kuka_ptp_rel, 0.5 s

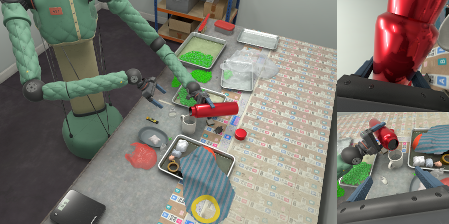R joints 60 3 -84 91 38 -50 -150, 690 410 224, 34 66 -67, 89 -45 0, 110. L joints -1 36 6 89 -146 2 -81, 807 662 150, 99 10 -3, -2 -12 -99, 81. Torso joints 819. Camera 1830 33 1376, -65 24 -72, 33 94 1

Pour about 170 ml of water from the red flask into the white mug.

L: PTP_REL {A1 0.06, A2 -0.04, A3 2.49, A4 2.18, A5 11.22, A6 5.80, A7 2.18}
L: GRIP(70.6)
